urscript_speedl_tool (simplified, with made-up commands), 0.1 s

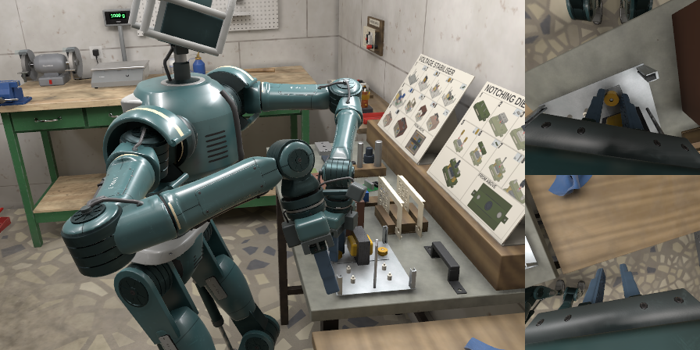R 88 472 681, 28 94 -20, 0 -21 -98, 27. L 153 646 1048, 0 100 0, 51 0 86, 28. Base. Camera 1524, -2 38 92, 100 4 0

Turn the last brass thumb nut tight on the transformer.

right: speedl(in_tool([0.000, 0.000, 0.000, 0.00, 0.00, 0.00]), a=5)
right: rq_move(192)
left: speedl(in_tool([-0.001, 0.001, -0.065, 0.00, 0.01, -2.02]), a=5)
left: rq_move(189)
set_base([0.000, 0.000, 0.00])
